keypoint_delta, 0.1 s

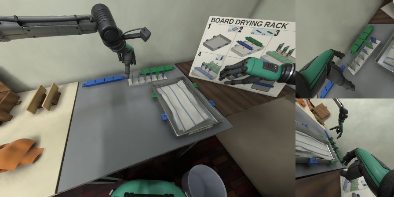R 323 263 328, -38 80 47, -78 -55 29, 20, tips 15 29 125, 23 64 125, 7 64 125, -10 40 66, -22 39 59. L -84 262 412, 0 100 0, -10 0 -99, 96, tips 15 12 123, 24 -105 124, 6 -106 125, -10 -40 66, -22 -39 60. Base. Head 1 32. Camera 371, -1 76 65, 100 1 0

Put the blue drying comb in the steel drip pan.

R502502501497497503505501501t500500500i500500500m500499500r500500500l500500500 L465500500518500499482500500t500500500i500501501m500499499r500500500l500500500
